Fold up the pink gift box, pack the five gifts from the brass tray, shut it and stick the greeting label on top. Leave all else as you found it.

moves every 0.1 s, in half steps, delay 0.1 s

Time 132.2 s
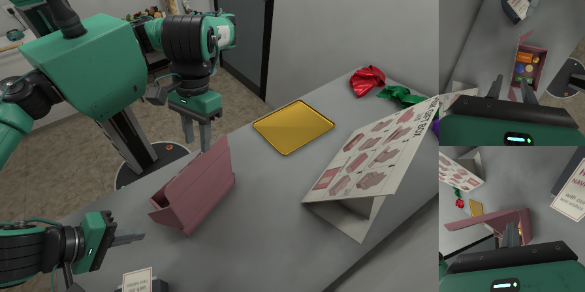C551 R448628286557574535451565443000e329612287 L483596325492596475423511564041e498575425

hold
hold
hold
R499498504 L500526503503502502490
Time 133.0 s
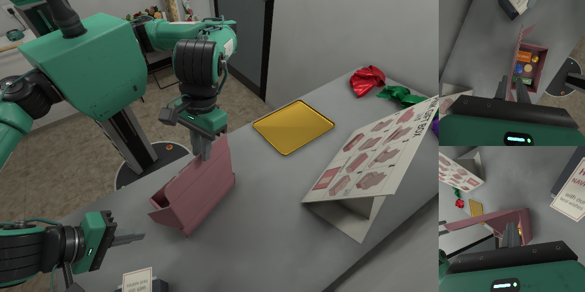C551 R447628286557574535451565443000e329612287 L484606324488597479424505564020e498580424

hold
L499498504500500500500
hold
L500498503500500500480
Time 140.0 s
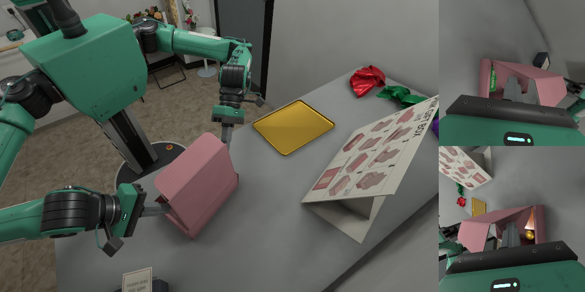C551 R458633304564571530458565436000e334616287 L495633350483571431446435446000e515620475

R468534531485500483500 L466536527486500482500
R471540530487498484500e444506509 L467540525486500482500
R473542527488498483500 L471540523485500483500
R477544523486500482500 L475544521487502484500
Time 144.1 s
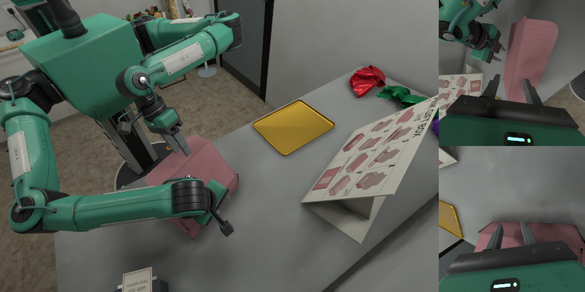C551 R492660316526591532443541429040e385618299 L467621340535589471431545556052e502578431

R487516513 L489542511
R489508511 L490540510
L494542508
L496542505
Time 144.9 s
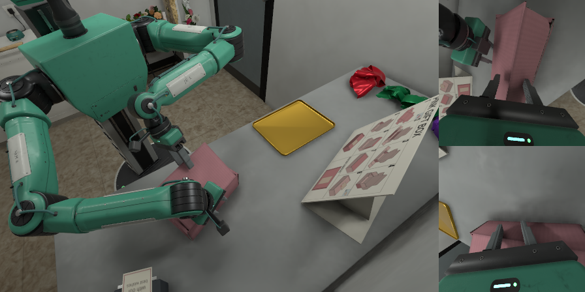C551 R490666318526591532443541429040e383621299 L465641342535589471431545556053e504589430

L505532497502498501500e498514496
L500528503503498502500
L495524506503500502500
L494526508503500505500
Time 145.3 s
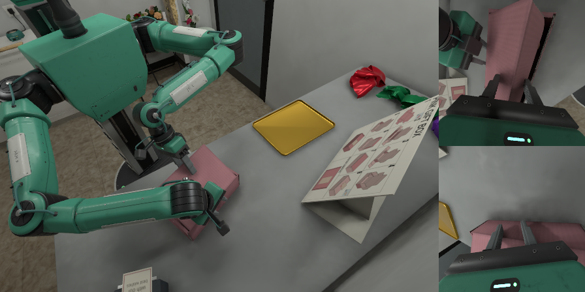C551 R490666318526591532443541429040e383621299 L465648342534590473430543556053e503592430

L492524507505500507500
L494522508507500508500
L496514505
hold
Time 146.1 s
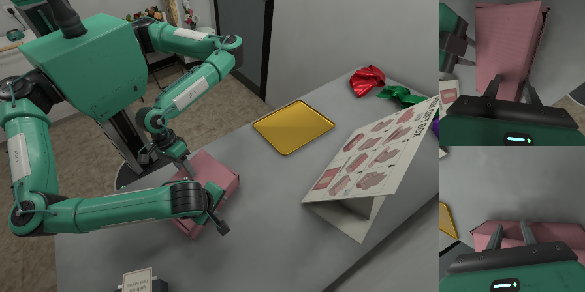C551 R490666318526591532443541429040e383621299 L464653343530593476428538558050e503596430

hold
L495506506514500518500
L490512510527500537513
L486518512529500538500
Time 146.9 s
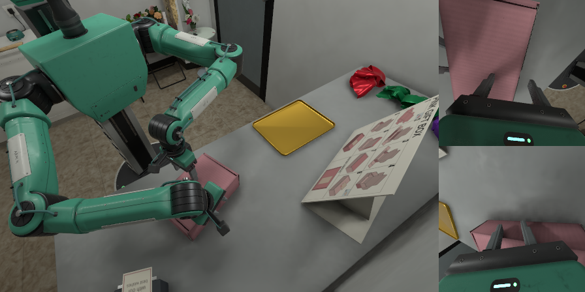C551 R490666318526591532443541429040e383621299 L461658345502600498422503563075e503602429

L496504505
hold
L499500504502500501500
R499490502 L500494503
R498450496500502500500 L500464503502498501500e500480497
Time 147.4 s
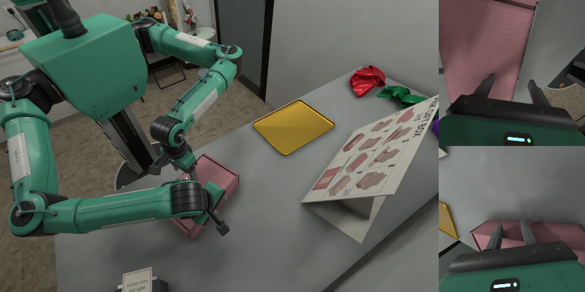C551 R490666318526591532443541429040e382621299 L460659346500600499422501563076e502604429

R493410492502508497500 L506430499500494500491e499462494
R469412488506524492500 L516428492500486500500e501460498
R441438484507540488496e411490461 L528446487500478500486
R418458478511554483500 L539462480500472500500
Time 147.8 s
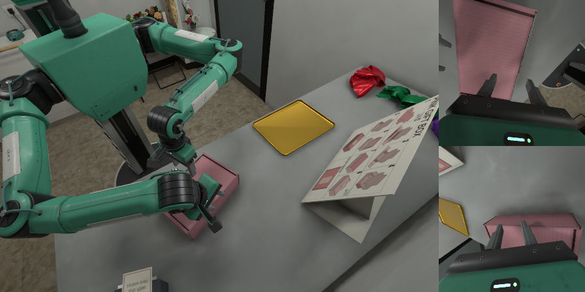C551 R487651316531590531438544435040e378616295 L462649345500600500419500559066e503597428

R402470479515564481500 L545470475500466500489
R393478477516568480500 L550476476500464500500
R396476477515568478500 L550474476500464500489
R396476479515568478500 L551476477498464499500
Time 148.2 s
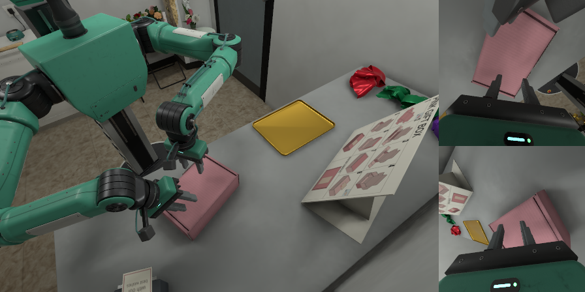C551 R470645311552583521424556467036e347616288 L471643340500600500409500541044e502593427

R401476478516568480500 L551476477498464499487
R410482469516568480500 L547478479498468499500
R424488455515566478500 L538482481500472500500
R442494439515566478500 L528486487500478500500
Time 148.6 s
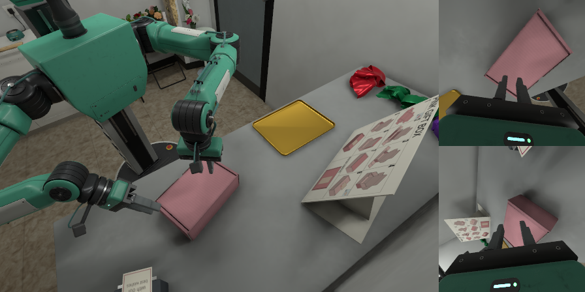C551 R446639304571570493431571518036e317614289 L483637334500600500401500512020e500591425

R457498425516568480500 L522488492498484499500
R474506411515568481500 L517492495498490499500
R486516405512564481500 L508494499
R494540421510550485500 L503496500500498500500
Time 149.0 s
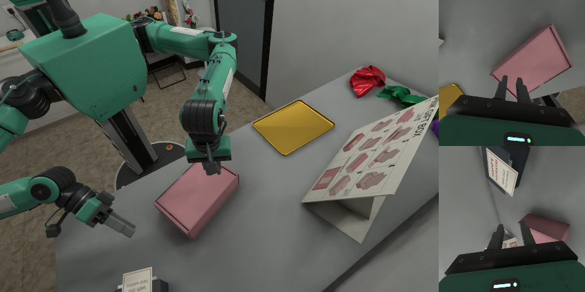C551 R435639288570561463462575554036e306615293 L488635331500600500400500499020e499590423

R497554446507536488500e513528503
R500540474505520494500
R501512496 L499498504
R499500502499502502500
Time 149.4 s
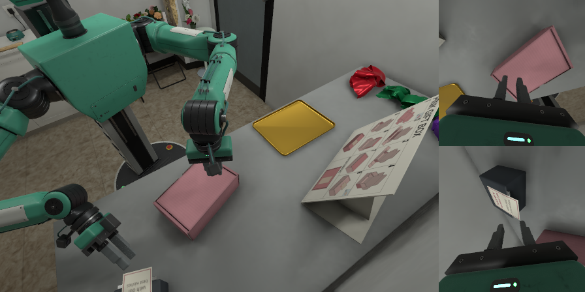C551 R434648275563558448486574566036e308620293 L488635330500600500400500498020e498590423

hold
hold
R502520497
R503540492
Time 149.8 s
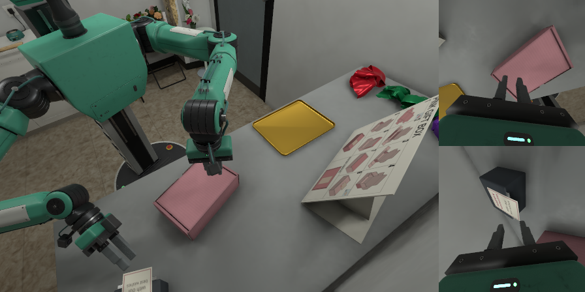C551 R434649275562558447486574566036e308620293 L488635331500600500400500498020e499590423

R503542487
R504530482500500500494
R505516478
R505504474
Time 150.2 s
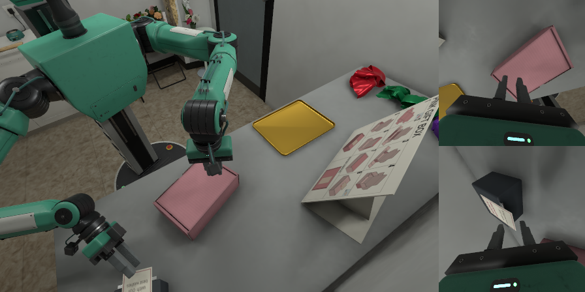C551 R435657271562558447486574566036e308623294 L488635331500600500400500498020e499590423

R504498482
hold
R500496503
R500496503498500499500
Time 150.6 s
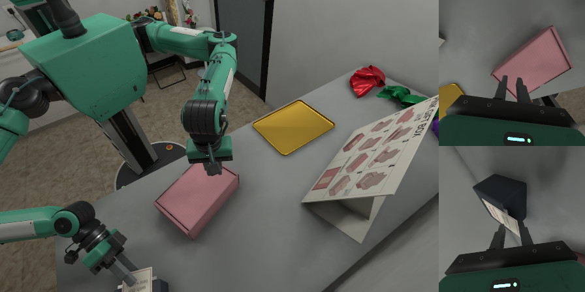C551 R436658267562558447486574566030e309623294 L488635331500600500400500498020e499590423

hold
hold
hold
R497488500500500500486
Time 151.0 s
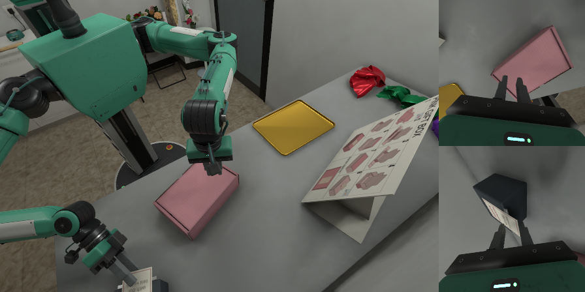C551 R436658267562558447486574565030e309623294 L488635331500600500400500498020e499590423

R496478499500500500470
R497474495
R499482489
R500488497
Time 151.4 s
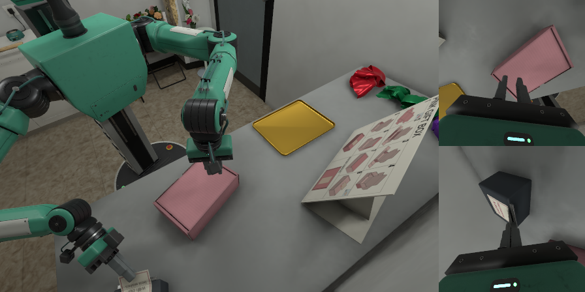C551 R436654267562558447486574565000e308622293 L489635331500600500400500498020e499590423

R501482498
R501468496
R502454491
R503446487
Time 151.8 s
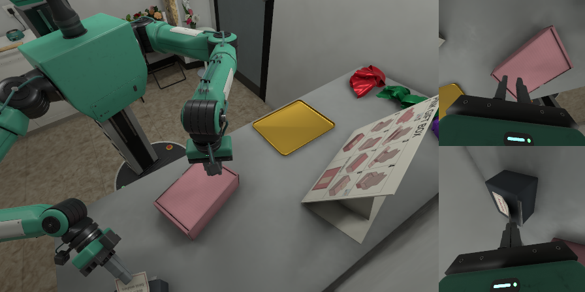C551 R436649265562558447486574565000e309620293 L488635331500600500400500498020e499590423

R504442485
R510442497500496500500
R516446515502492501500e517484491
R527458544502486501500e526486490
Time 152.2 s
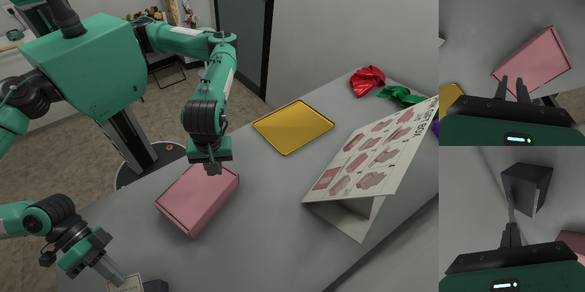C551 R438637263563558449485574566000e310617292 L488635331500600500400500498020e499590423

R538472571503480502500e530502491
R545484594505474504500e537510491
R546490603505472504500
R548492607505470504500
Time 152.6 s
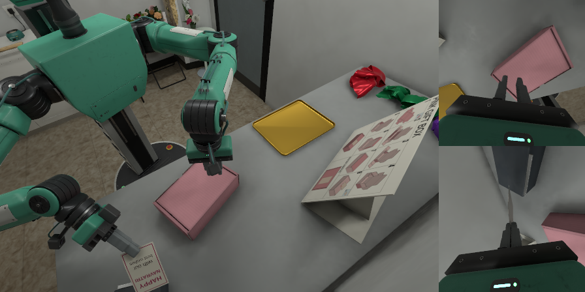C551 R445633276568561459475572565000e316616290 L488635331500600500400500498020e499590423

R550492608506470502500
R550492608506470502500
R548494607505470504500
R548494607505470504500e571508497
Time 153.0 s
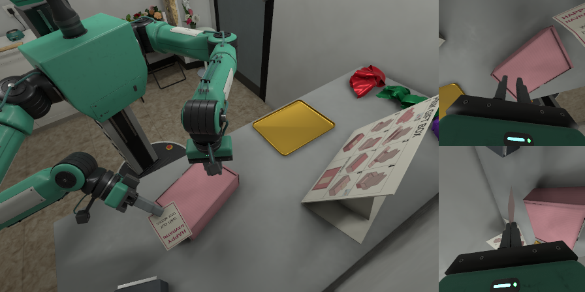C551 R457631302574564480457568559000e328619288 L488635331500600500400500498020e499590423

R550492608506470502500e574506500
R548492607506472502500e576508504
R544492599504474501500
R527494562502484501500
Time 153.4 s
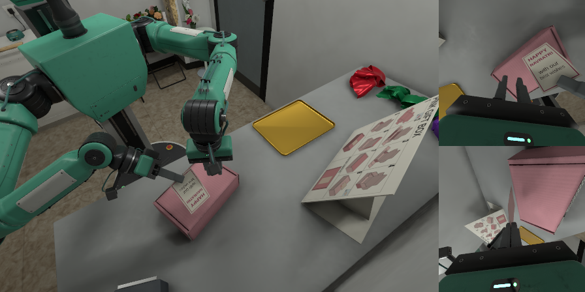C551 R468630325575566499444565551000e344621288 L488635331500600500400500498020e499589423

R509498525502494501500
hold
hold
hold
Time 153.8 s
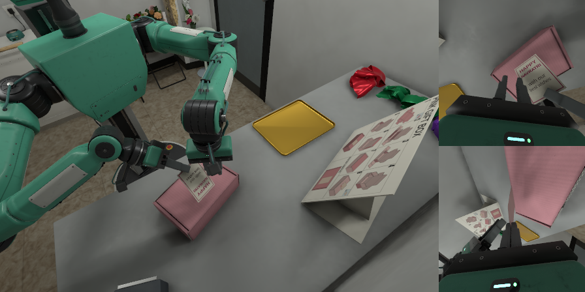C551 R470630330575566504441564549000e350621289 L488635331500600500400500498020e499589423

hold
R501518498 L491516493
R501538498 L479532481
R493546505 L473538479500502500500
R486542512 L475536483
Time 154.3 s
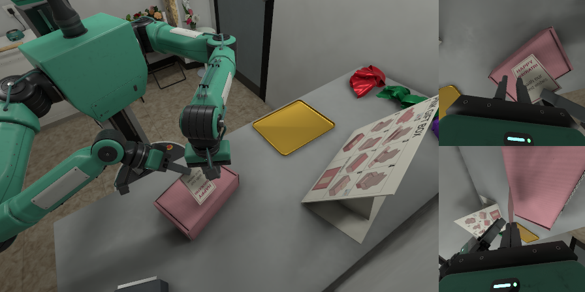C551 R471634330575566504441564549000e349623290 L486638328500600500400500498020e497591420

R481540518 L474536487
R480540519 L479540491
R481538518 L484544495e490522490
R486534514 L486544499e493518492
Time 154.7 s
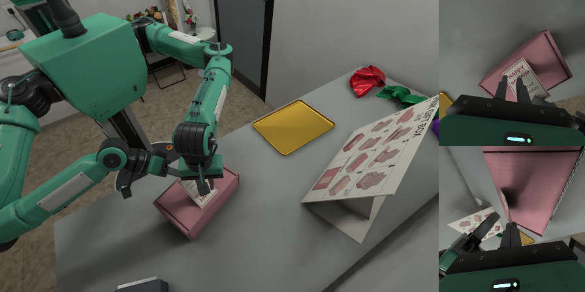C551 R467644332575566504441564549000e345628291 L481647325500600500400500499020e494596417

R491520511 L490538503
R497508508 L498532503
L500526503
R500498503 L499524504
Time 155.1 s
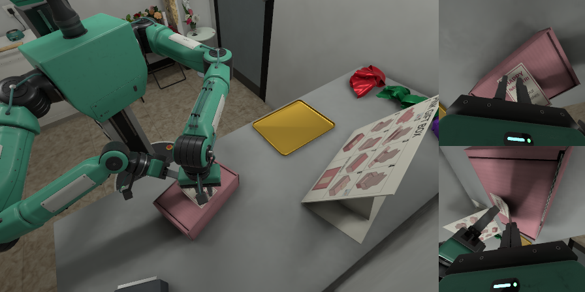C551 R465649334575566504441564549000e343631292 L479656324500600500400500499020e493600416

L499516504
R499498502
hold
hold
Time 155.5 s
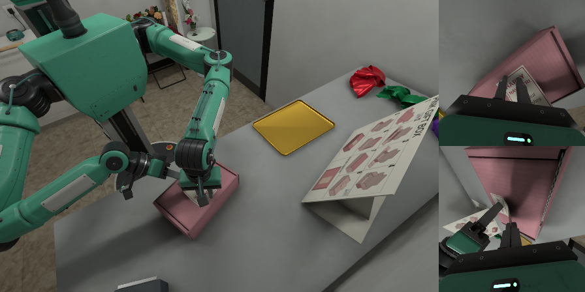C551 R465649334575566503441564549000e343631292 L479659324500600500400500499020e494602417

R503496500500500500514 L500504503500500500500
R504494498500500500512
R502496501
R495496506
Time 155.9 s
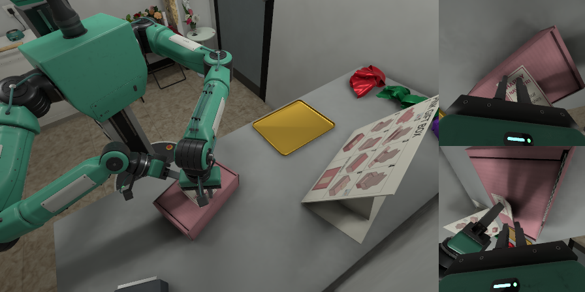C551 R465649334575566504441564549012e343631292 L479659324500600500400500499020e494602417

R480490515
R465480521500500500510
R446468503
R433460478499500502514
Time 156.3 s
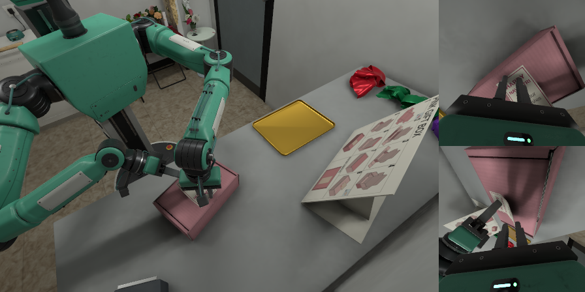C551 R461646336575566504441564549022e341630291 L479659324500600500400500499020e494602417

R423454459e405446488
R414450450500500500514e388434496
R413448446
R420452450
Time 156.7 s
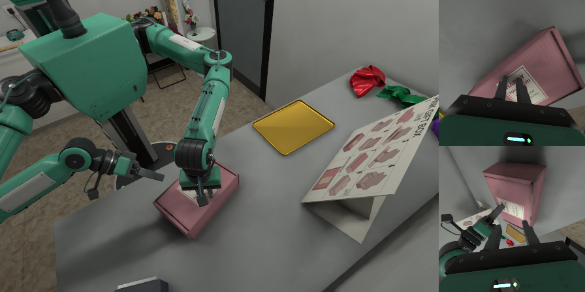C551 R445637328575566503441564549050e321619290 L479659324500600500400500499020e494602417

R451468469
R485488490
hold
hold
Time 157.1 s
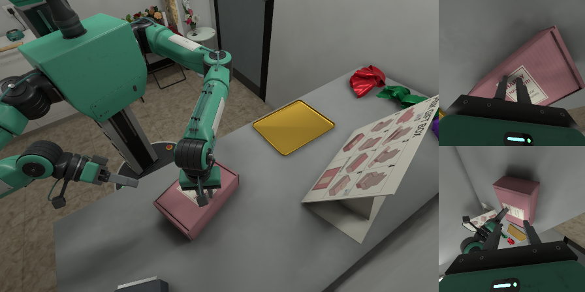C551 R433630321575566503441564549050e306611292 L479659324500600500400500499020e494602417

hold
hold
R499500502
hold
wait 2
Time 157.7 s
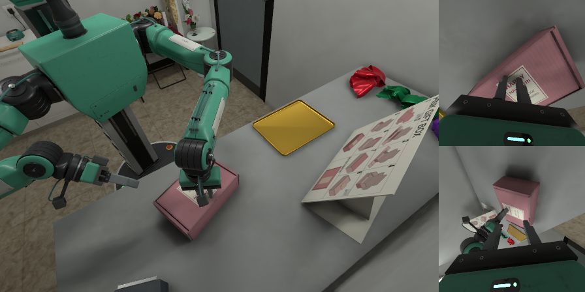C551 R433630321575566503441564549050e305611292 L479659324500600500400500499020e494602417

L500506503
hold
L500508503
L500506503
L495492506
L487476513
L466476530
L450490544e518494522
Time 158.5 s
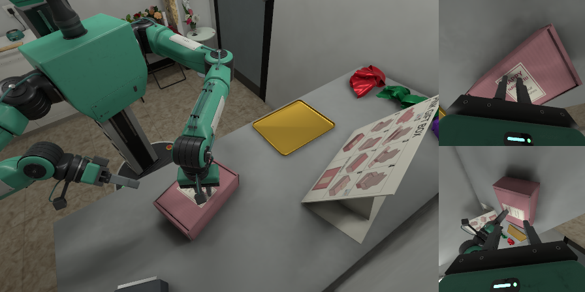C551 R434631321575566504441564549050e305611292 L477656326500600500400500499020e494601417

L461516536e512508517
L485532516
L498526503
hold
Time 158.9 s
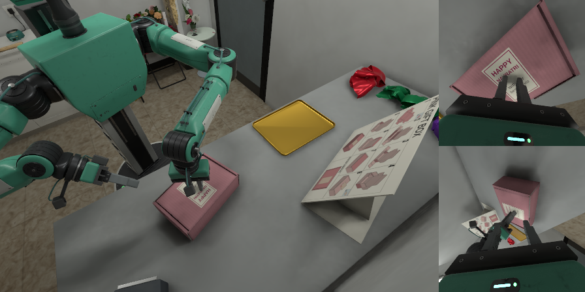C551 R433630321575566503441564549050e305610292 L471659331500600500400500499020e497602421

L500512503
L500508503
L498492503
L491476508
L469474529
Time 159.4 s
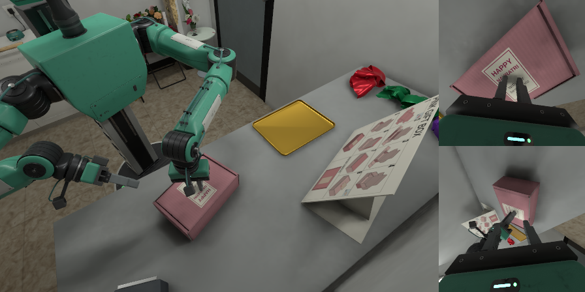C551 R434631321575566503441564549050e305610292 L470659332500600500400500499020e497602421

L451488546
L463516534
L484536513
L498530503e498508499
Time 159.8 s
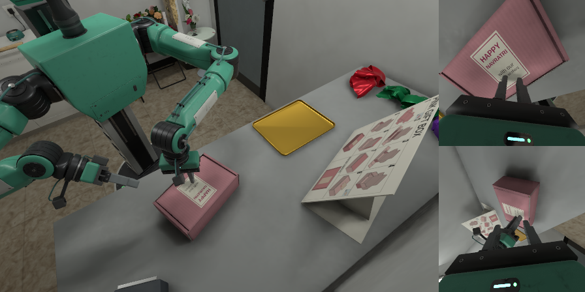C551 R433630321575566503441564549050e305610292 L463657338500600499400500499020e499603424

Le498504499
hold
hold
hold
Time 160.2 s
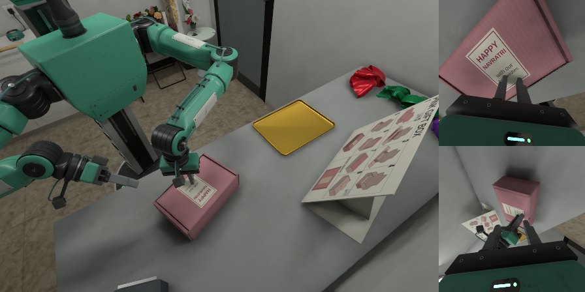C551 R433630321575566503441564549050e305610292 L463659338501600499400501499020e499603424

hold
L508472516500500500503
L520432533497500498515
L539416557493500492500e539450557
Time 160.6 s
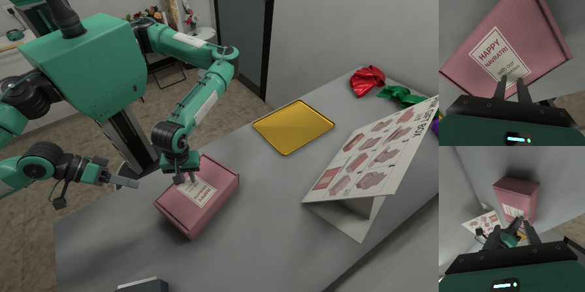C551 R434631320575566504441564549050e305610292 L464656340501600499400501499034e500602425

L552428579492500491512
L562440590490500490500
L566444593490500487513
L566446593490500487500
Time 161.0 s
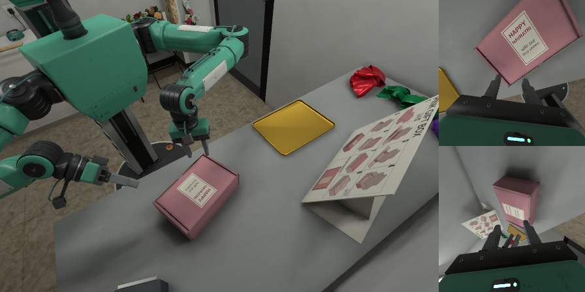C551 R434630321575566503441564549050e306611292 L476641356509599492400509498058e510594441

L561448587491500488500e529472602
L538468555496500492500
L514488521
L502500501
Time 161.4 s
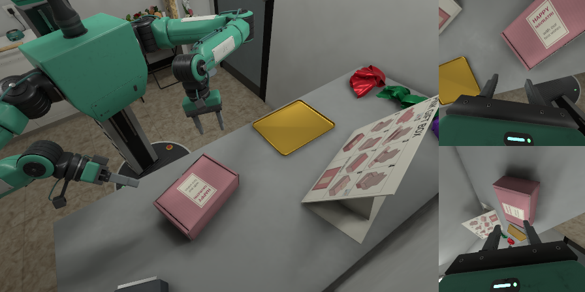C551 R434630321575566503441564549050e305610292 L486632370516598486401516498060e516588461

hold
hold
hold
hold
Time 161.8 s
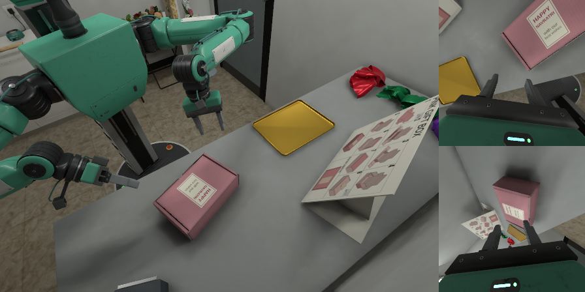C551 R434631321575566503441564549050e305610292 L486632370516598487401516498060e516588461

hold
hold
hold
hold
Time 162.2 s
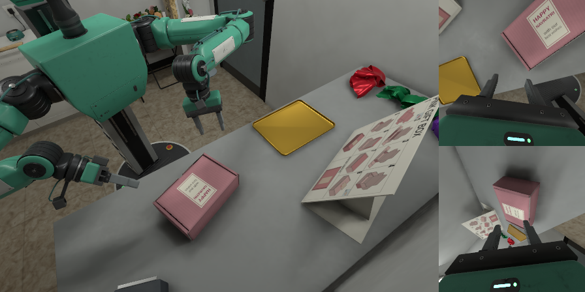C551 R434631321575566503441564549050e305610292 L486632370516598487401516498060e516588461

hold
hold
hold
hold
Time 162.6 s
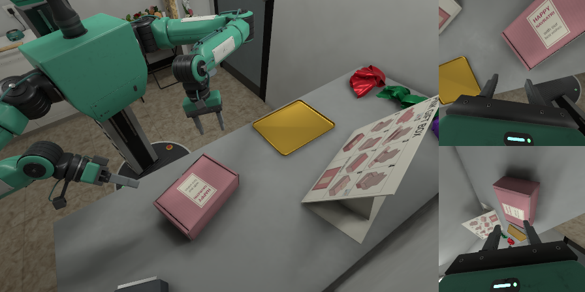C551 R434631321575566503441564549050e305610292 L486632370516598487401516498060e516588461

done
